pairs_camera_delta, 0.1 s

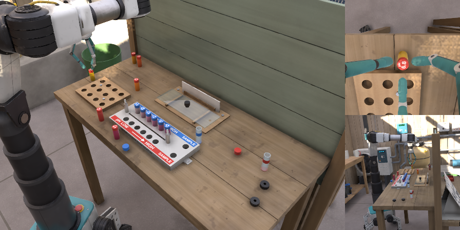R -389 -231 1451, 4 77 63, 97 -17 15, 36, tips 0 -25 199, 21 12 199, -21 12 199. Base. Camera 814, -4 -77 -64

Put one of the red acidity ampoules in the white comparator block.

position x=+2 y=+8 z=+6 rotation rx=+0.3 ry=-0.3 rz=+0.4 grip=+1 thumb thumb_x=+0 thumb_y=+0 thumb_z=+0 index index_x=-1 index_y=+0 index_z=+0 middle middle_x=+0 middle_y=+0 middle_z=+0 | base forward=+0 left=+0 turn_left=+0.0
